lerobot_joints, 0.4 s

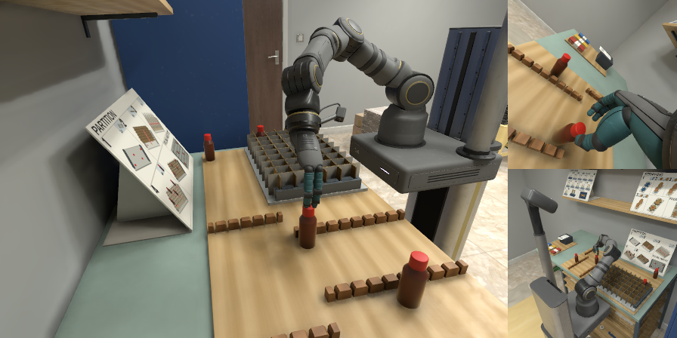R joints 12 53 64 81 -30 41 -30, 489 330 126, 0 0 -100, 26 97 0, 37, tips 13 15 105, 18 63 105, 3 64 106. Torso joints 583. Base. Camera 662 751 402, -15 -89 -44, -98 19 -5
{"j1.pos": 11.6, "j2.pos": 52.7, "j3.pos": 64.0, "j4.pos": 81.5, "j5.pos": -30.0, "j6.pos": 41.3, "j7.pos": -29.6, "grip.pos": 45, "thumb_x.pos": 13.0, "thumb_y.pos": 14.5, "thumb_z.pos": 104.7, "index_x.pos": 17.6, "index_y.pos": 63.4, "index_z.pos": 105.5, "middle_x.pos": 3.1, "middle_y.pos": 64.0, "middle_z.pos": 105.6, "t1.pos": 583.4, "forward.pos": 0.0, "left.pos": 0.0, "turn_left.pos": 0.0}

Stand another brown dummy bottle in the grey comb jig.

{"j1.pos": 10.9, "j2.pos": 54.6, "j3.pos": 62.3, "j4.pos": 82.4, "j5.pos": -30.9, "j6.pos": 38.6, "j7.pos": -29.8, "grip.pos": 46, "thumb_x.pos": 12.8, "thumb_y.pos": 14.1, "thumb_z.pos": 104.3, "index_x.pos": 17.5, "index_y.pos": 63.8, "index_z.pos": 105.4, "middle_x.pos": 3.2, "middle_y.pos": 64.4, "middle_z.pos": 104.9, "t1.pos": 583.4, "forward.pos": 0.0, "left.pos": -0.1, "turn_left.pos": 0.0}
